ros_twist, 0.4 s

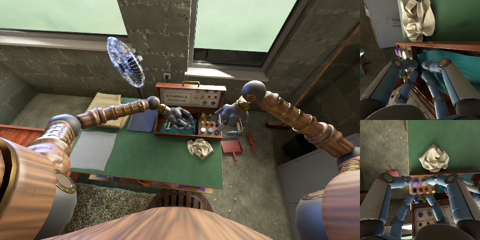R 491 -210 1039, -1 14 -99, 71 70 9, 60, tips 0 -40 179, 40 0 179, 0 40 179, -40 0 179. L 575 -26 902, -11 -78 -62, -64 53 -56, 23, tips 0 21 179, 22 0 179, 0 -21 179, -21 0 178. Camera 104 2 1707, 53 4 -85, 7 -100 0

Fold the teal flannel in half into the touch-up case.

right_twist: {linear: {x: 0.000, y: 0.000, z: 0.000}, angular: {x: 0.00, y: 0.00, z: 0.00}}
right_gripper: {position: 0.060}
right_thumb: {thumb_x: 0.000, thumb_y: 0.000, thumb_z: 0.000}
right_index: {index_x: 0.000, index_y: 0.000, index_z: 0.000}
right_middle: {middle_x: 0.000, middle_y: 0.000, middle_z: 0.000}
right_ring: {ring_x: 0.000, ring_y: 0.000, ring_z: 0.000}
left_twist: {linear: {x: -0.004, y: 0.085, z: 0.075}, angular: {x: 0.17, y: -0.02, z: 0.04}}
left_gripper: {position: 0.030}
left_thumb: {thumb_x: 0.000, thumb_y: 0.008, thumb_z: 0.000}
left_index: {index_x: 0.007, index_y: 0.000, index_z: 0.001}
left_middle: {middle_x: 0.000, middle_y: -0.006, middle_z: 0.001}
left_ring: {ring_x: -0.007, ring_y: 0.001, ring_z: 0.001}
